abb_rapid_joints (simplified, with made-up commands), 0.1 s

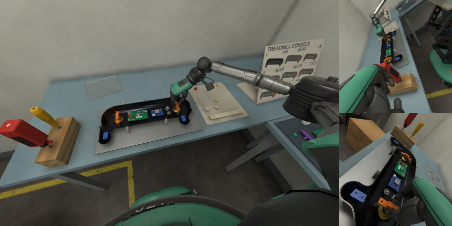R joints 71 51 -78 82 112 -62 -69, 511 -177 57, 0 3 -100, 4 100 3, 0, tips 15 37 124, 16 58 125, 6 45 63, -10 43 56, -22 41 51. L joints 43 109 -45 98 141 -78 -87, 342 460 223, -1 0 -100, -26 97 0, 16, tips 17 -25 107, 17 -68 108, 6 -43 74, -10 -41 66, -21 -39 59. Torso joints 274. Base. Head -15 47. Camera 117 -20 515, 59 -18 -79, -25 -97 2
T_ROB_R: MoveAbsJ [71.2,50.5,-78.2,81.9,112.1,-62.5,-68.9], v10, fine, tool0;
T_ROB_R: g_MoveTo 0.0;
T_ROB_R: Set_thumb [15.0,37.2,124.4];
T_ROB_R: Set_index [15.7,58.4,125.3];
T_ROB_R: Set_middle [6.4,44.8,62.9];
T_ROB_R: Set_ring [-10.5,43.2,55.7];
T_ROB_R: Set_little [-21.8,41.5,51.4];
T_ROB_L: MoveAbsJ [42.8,108.5,-45.5,97.8,141.2,-78.1,-87.3], v10, fine, tool0;
T_ROB_L: g_MoveTo 15.6;
T_ROB_L: Set_thumb [17.1,-25.2,106.8];
T_ROB_L: Set_index [17.1,-68.4,107.6];
T_ROB_L: Set_middle [6.2,-43.3,73.7];
T_ROB_L: Set_ring [-9.7,-40.6,66.3];
T_ROB_L: Set_little [-20.9,-38.7,59.4];
Set_torso [273.6];
Set_base [0.0,0.0,0.0];
Set_head [-14.8,46.7];

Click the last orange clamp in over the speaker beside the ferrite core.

T_ROB_R: MoveAbsJ [70.5,50.4,-78.1,81.4,112.1,-62.0,-69.6], v30, fine, tool0;
T_ROB_R: Set_thumb [17.2,55.4,117.1];
T_ROB_R: Set_index [18.8,40.5,118.3];
T_ROB_R: Set_middle [6.4,44.3,63.1];
T_ROB_R: Set_ring [-10.2,42.8,55.8];
T_ROB_R: Set_little [-21.2,41.0,51.8];
T_ROB_L: g_MoveTo 15.3;
T_ROB_L: Set_thumb [17.1,-25.3,106.8];
T_ROB_L: Set_index [16.7,-68.4,107.5];
T_ROB_L: Set_middle [6.2,-43.3,73.9];
T_ROB_L: Set_ring [-9.8,-40.7,66.4];
T_ROB_L: Set_little [-20.6,-38.6,59.3];
